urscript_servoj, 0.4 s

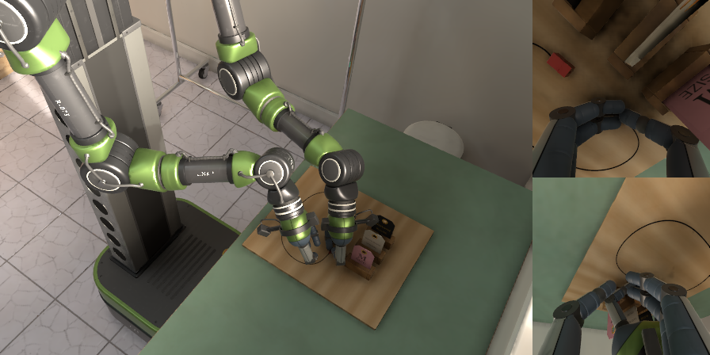R joints -29 4 98 -35 -76 -92, 545 -24 891, 28 26 -93, -64 77 2, 13, tips 0 -16 146, 12 15 147, -12 15 147. L joints -16 13 78 25 -59 139, 576 35 830, 0 0 -100, 63 -77 0, 0, tips 0 6 129, 12 -5 130, -12 -7 131. Torso joints 696. Base. Camera 786 -572 1865, -35 52 -78, 82 58 1
servoj([-0.4994, 0.0642, 1.7158, -0.6167, -1.3205, -1.6034]) # right
rq_move(228) # right
set_thumb([0.000, -0.016, 0.146]) # right
set_index([0.012, 0.015, 0.147]) # right
set_middle([-0.012, 0.015, 0.147]) # right
servoj([-0.2850, 0.2353, 1.3665, 0.4324, -1.0383, 2.4281]) # left
rq_move(255) # left
set_thumb([0.000, 0.006, 0.129]) # left
set_index([0.012, -0.005, 0.130]) # left
set_middle([-0.012, -0.007, 0.131]) # left
set_torso([0.696])
set_base([0.000, 0.000, 0.0000])

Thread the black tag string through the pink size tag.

rq_move(227) # right
servoj([-0.2829, 0.2317, 1.4411, 0.4174, -1.1035, 2.4592]) # left
rq_move(254) # left
set_thumb([0.000, 0.004, 0.127]) # left
set_index([0.012, -0.004, 0.129]) # left
set_middle([-0.012, -0.004, 0.129]) # left
set_base([0.000, 0.000, -0.0001])
